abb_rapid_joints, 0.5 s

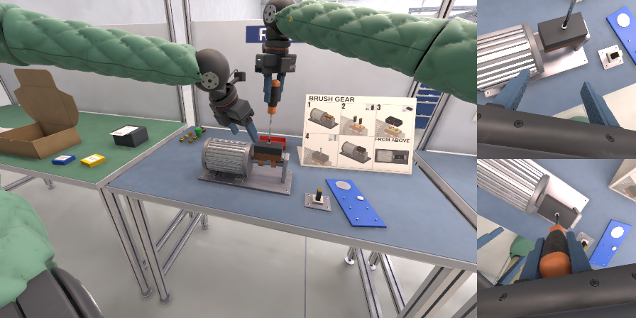R joints 110 -7 -81 66 -74 102 -165, 727 333 306, 0 2 -100, 88 -47 -1, 29. L joints -5 119 18 133 98 -54 42, 611 359 221, 51 -12 -85, -22 -98 0, 73. Torso joints 513. Base. Camera 135 58 449, 72 49 -49, 56 -83 0
T_ROB_R: MoveAbsJ [109.8,-7.1,-81.4,66.2,-74.3,101.8,-165.3], vmax, fine, tool0;
T_ROB_R: g_MoveTo 29.0;
T_ROB_L: MoveAbsJ [-5.1,118.7,18.4,133.0,97.7,-53.8,42.2], vmax, fine, tool0;
T_ROB_L: g_MoveTo 73.4;
Set_torso [513.5];
Set_base [0.0,0.0,0.0];

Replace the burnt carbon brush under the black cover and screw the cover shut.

T_ROB_R: MoveAbsJ [110.0,-7.3,-81.1,65.6,-74.3,102.3,-168.4], vmax, fine, tool0;
T_ROB_R: g_MoveTo 0.0;
